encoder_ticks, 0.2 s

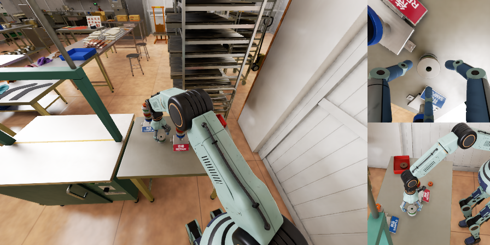R joints -13 48 70 -2 54 -67, 586 146 68, -1 0 -100, 15 99 0, 76, tips 0 -46 147, 39 23 146, -40 23 147. Torso joints 268. Base. Camera 48 182 718, 65 -24 -72, -35 -94 0
1895,2591,2848,2024,2665,1288,76,0,-46,147,39,23,146,-40,23,147,268,0,0,2048

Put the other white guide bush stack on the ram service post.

1895,2600,2847,2024,2657,1288,67,0,-41,147,35,20,146,-36,21,147,268,0,0,2048
